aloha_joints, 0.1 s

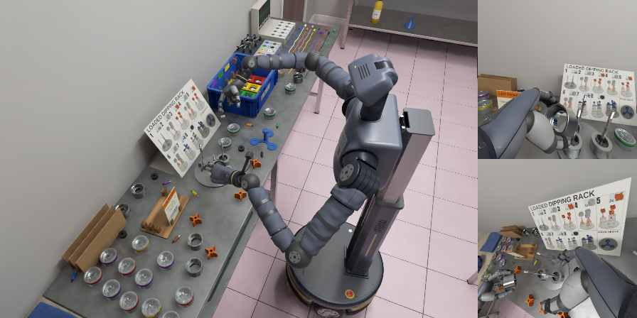R joints 83 56 -78 83 116 -56 54, 616 -203 281, -19 86 -48, 89 -6 -46, 79, tips 15 0 125, 24 94 126, 7 94 126, -10 40 66, -21 39 60. L joints 32 37 -39 112 22 -45 78, 603 80 186, 35 -68 -64, -94 -21 -29, 56, tips 15 -8 124, 24 -79 125, 6 -79 125, -10 -43 56, -22 -41 51. Torso joints 721. Base. Camera 263 1006 1305, 17 -65 -74, -98 -22 -4
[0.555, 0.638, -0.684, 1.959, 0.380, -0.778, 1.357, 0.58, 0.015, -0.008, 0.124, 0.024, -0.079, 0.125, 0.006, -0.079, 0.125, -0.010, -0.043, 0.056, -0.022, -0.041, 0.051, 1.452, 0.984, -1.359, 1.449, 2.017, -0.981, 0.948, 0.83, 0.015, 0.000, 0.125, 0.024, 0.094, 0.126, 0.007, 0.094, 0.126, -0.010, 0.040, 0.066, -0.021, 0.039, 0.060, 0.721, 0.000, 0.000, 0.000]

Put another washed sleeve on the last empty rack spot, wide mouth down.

[0.504, 0.546, -0.633, 1.964, 0.295, -0.701, 1.416, 0.43, 0.018, -0.043, 0.118, 0.022, -0.063, 0.123, 0.006, -0.063, 0.121, -0.010, -0.043, 0.056, -0.021, -0.041, 0.051, 1.387, 0.955, -1.313, 1.421, 2.128, -0.939, 0.965, 0.83, 0.015, 0.000, 0.125, 0.024, 0.094, 0.126, 0.006, 0.094, 0.126, -0.010, 0.040, 0.065, -0.022, 0.039, 0.059, 0.721, 0.000, 0.000, 0.000]
